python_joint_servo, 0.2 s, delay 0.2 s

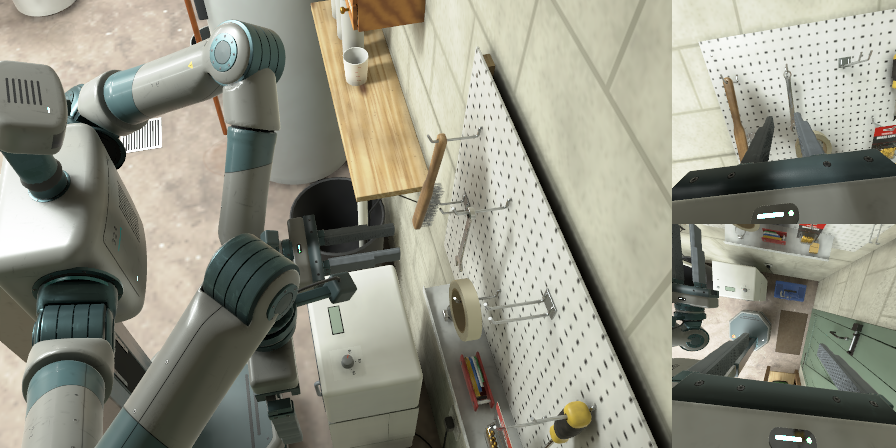R joints 163 59 -122 102 -49 116 -139, 398 -422 532, 0 0 -100, 0 -100 0, 128. L joints 126 -17 -116 115 -139 106 136, 593 -163 397, 100 -1 -1, -1 -100 0, 38. Torso joints 886. Camera 453 -726 1308, 5 56 -83, 98 -17 -5
right.servo_j([2.852, 1.036, -2.137, 1.777, -0.861, 2.016, -2.419])
right.gripper.move(0.128)
left.servo_j([2.193, -0.293, -2.016, 2.004, -2.432, 1.852, 2.377])
left.gripper.move(0.038)
torso.move(0.886)

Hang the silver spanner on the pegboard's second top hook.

finish()
